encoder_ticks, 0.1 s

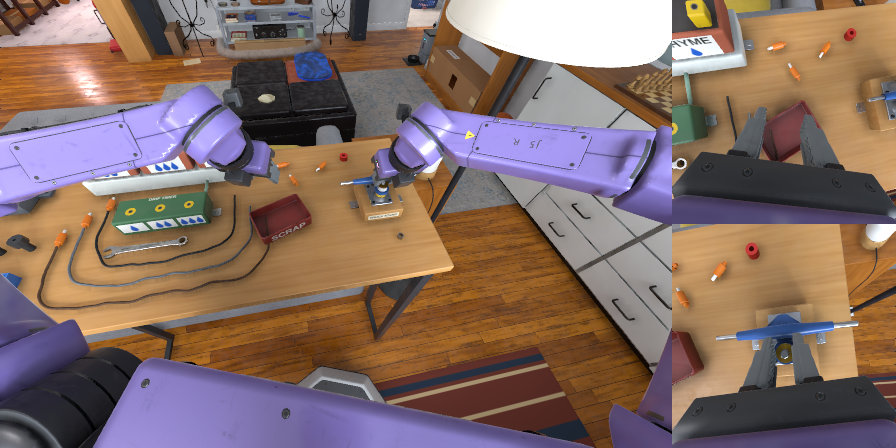R joints 118 28 68 100 73 67 32, 581 -4 99, 43 19 -88, 40 -92 0, 24. L joints 133 66 65 129 57 92 35, 499 253 144, 50 0 -86, 0 -100 0, 45. Torso joints 736. Base. Head 10 54. Camera 142 43 515, 57 8 -82, 17 -99 2
3394,2366,2820,3189,2883,2812,2409,24,3558,2797,2792,3512,2696,3098,2441,45,736,0,0,2048,2157,2662

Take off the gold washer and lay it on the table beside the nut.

3420,2369,2834,3186,2905,2839,2385,0,3558,2798,2792,3513,2696,3098,2440,45,736,0,0,2048,2157,2662
